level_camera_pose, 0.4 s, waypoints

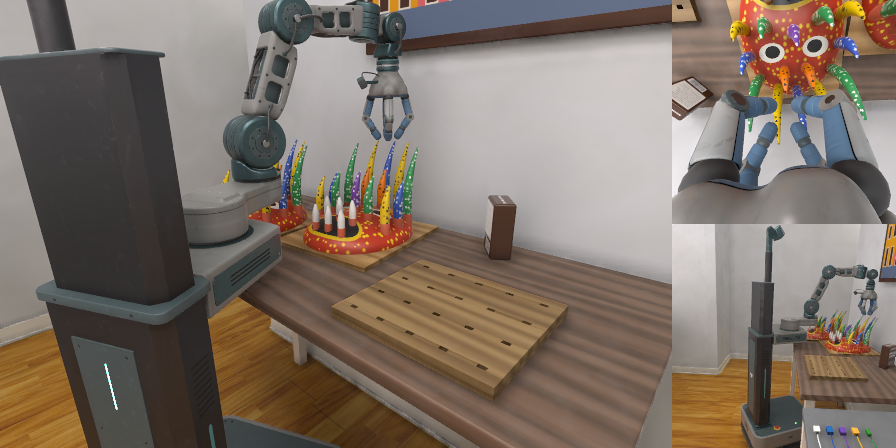R 138 120 1131, 1 100 0, 6 0 100, 33, tips 0 -26 157, 26 0 157, 0 26 158, -26 0 157. Base. Camera 1203, -1 32 95, 100 3 0
R535530533501600500506500600033t500500500i500500500m500500500r500500500 B500500500

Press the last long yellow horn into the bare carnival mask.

R503525506500600500506500600033t500499499
